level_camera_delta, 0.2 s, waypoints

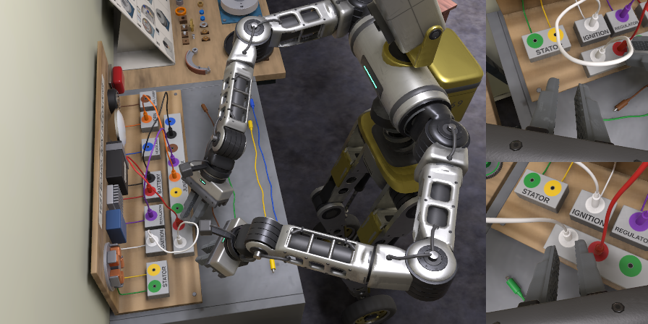R -137 1064 625, -46 78 -43, -70 -3 71, 19. L -93 1023 507, -59 78 22, 39 3 92, 19. Base. Camera 1174, -1 81 59, 100 1 0

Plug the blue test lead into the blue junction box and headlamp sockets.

R510450510513492496500 L500480500490508491500 B501500500
